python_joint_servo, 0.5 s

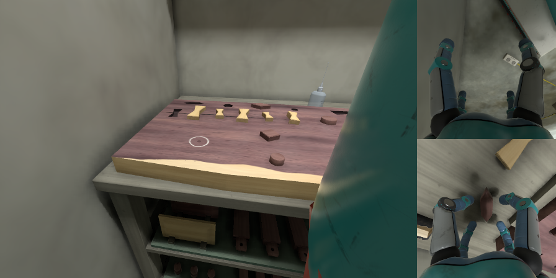R joints -53 49 63 77 70 -93 -77, -76 -773 843, -2 0 -100, 96 27 -2, 61, tips 0 -37 123, 37 0 123, 0 38 123, -37 0 123. L joints -11 32 -55 56 -162 23 -49, 44 375 378, 0 0 -100, 0 -100 0, 126, tips 0 73 123, 73 0 123, 0 -73 123, -73 0 123. Torso joints 423. Base. Head -52 30. Camera 132 -71 1040, 53 -68 -50, -79 -61 0
right.servo_j([-0.924, 0.851, 1.092, 1.337, 1.215, -1.620, -1.346])
right.gripper.move(0.061)
right.move_thumb(0.000, -0.037, 0.123)
right.move_index(0.037, 0.000, 0.123)
right.move_middle(0.000, 0.038, 0.123)
right.move_ring(-0.037, 0.000, 0.123)
left.servo_j([-0.196, 0.558, -0.960, 0.982, -2.828, 0.409, -0.860])
left.gripper.move(0.126)
left.move_thumb(0.000, 0.073, 0.123)
left.move_index(0.073, 0.000, 0.123)
left.move_middle(0.000, -0.073, 0.123)
left.move_ring(-0.073, 0.000, 0.123)
torso.move(0.423)
base.move(0.000, 0.000, 0.000)
head.move(-0.909, 0.527)

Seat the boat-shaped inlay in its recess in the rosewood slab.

right.servo_j([-0.895, 0.832, 1.052, 1.316, 1.191, -1.580, -1.368])
right.gripper.move(0.046)
right.move_thumb(0.000, -0.029, 0.123)
right.move_index(0.029, 0.000, 0.123)
right.move_middle(0.000, 0.029, 0.123)
right.move_ring(-0.029, 0.000, 0.123)
